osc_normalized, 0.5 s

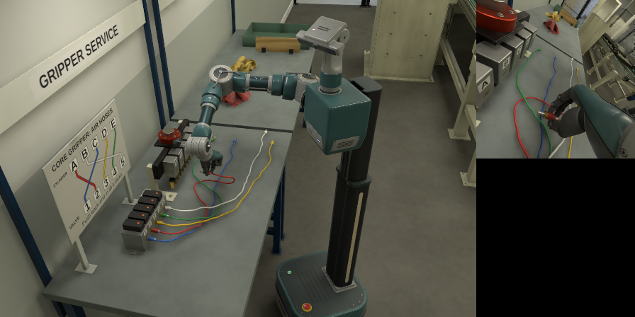R 491 -148 124, 6 -4 -100, -66 -75 -1, 9, tips 15 33 125, 24 56 126, 6 57 126, -10 43 56, -22 42 51. Base. Camera 726 1212 1164, -21 -79 -58, -96 28 -4

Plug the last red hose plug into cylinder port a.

[0.183, -0.124, -0.030, 0.012, 0.038, -0.020, 1.00, 0.000, 0.000, 0.000, 0.000, 0.000, 0.000, 0.000, 0.000, 0.000, 0.000, 0.000, 0.000, 0.000, 0.000, 0.000, 0.000, 0.000, 0.000]
